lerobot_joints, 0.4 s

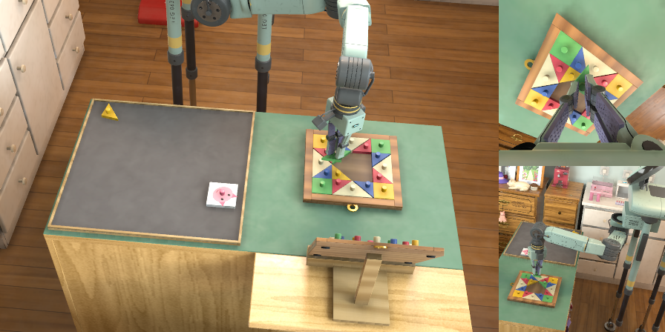R joints -85 103 84 87 76 97 52, 647 356 830, -1 -1 -100, -82 -57 1, 10. Torso joints 524. Base. Camera 1782 208 2022, -66 -4 -75, -9 100 3
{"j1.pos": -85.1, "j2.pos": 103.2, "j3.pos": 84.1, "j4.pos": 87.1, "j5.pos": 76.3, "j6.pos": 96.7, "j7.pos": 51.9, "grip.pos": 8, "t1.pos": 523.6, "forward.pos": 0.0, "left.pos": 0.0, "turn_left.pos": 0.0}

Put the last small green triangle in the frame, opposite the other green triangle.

{"j1.pos": -80.8, "j2.pos": 102.2, "j3.pos": 87.1, "j4.pos": 71.1, "j5.pos": 79.3, "j6.pos": 96.9, "j7.pos": 59.0, "grip.pos": 0, "t1.pos": 523.6, "forward.pos": -0.1, "left.pos": 0.2, "turn_left.pos": 0.0}
